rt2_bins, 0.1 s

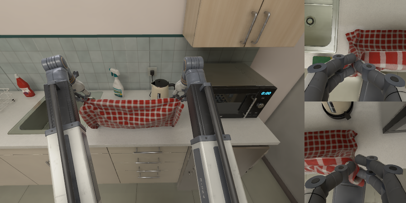R 638 -46 316, 35 6 -93, 17 -99 0, 0, tips 0 -8 144, 12 7 146, -12 6 146. L 546 470 319, 35 6 -93, 17 -99 0, 0, tips 0 7 144, 12 -7 146, -12 -7 146. Camera 46 15 763, 76 13 -63, 16 -99 0

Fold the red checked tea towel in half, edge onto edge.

0 116 126 119 127 135 128 255 128 127 129 128 129 129 128 129 128 116 126 119 127 135 128 254 128 128 128 128 128 128 128 127 129
